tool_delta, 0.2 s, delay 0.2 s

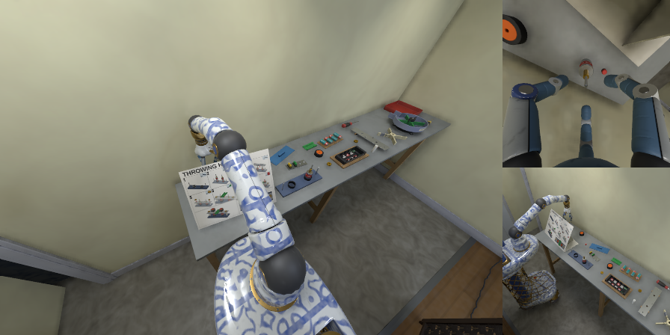R -236 661 632, 0 100 0, -88 0 -47, 62, tips 0 -39 146, 34 20 146, -34 19 146. Base. Camera 803, 0 74 67, 100 0 0

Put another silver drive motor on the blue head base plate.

R501498563500500500488t500506500i496498500m504498500 B500500500
